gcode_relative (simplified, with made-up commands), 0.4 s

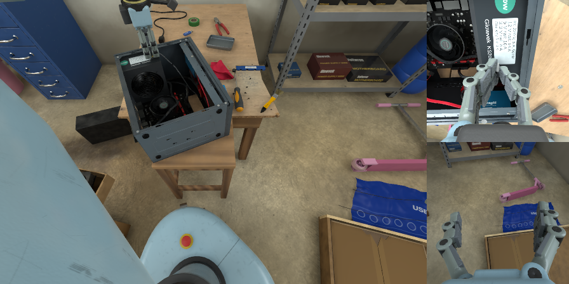R 526 -268 615, 83 21 -52, 36 -91 21, 104. L 376 577 621, -2 2 -100, 44 90 1, 3. Camera 127 47 979, 36 36 -86, 70 -71 0

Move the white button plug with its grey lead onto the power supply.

T2 G91 G1 X-0.2 Y-0.9 Z-1.9 A0.0 B0.0 C0.0 S0.0
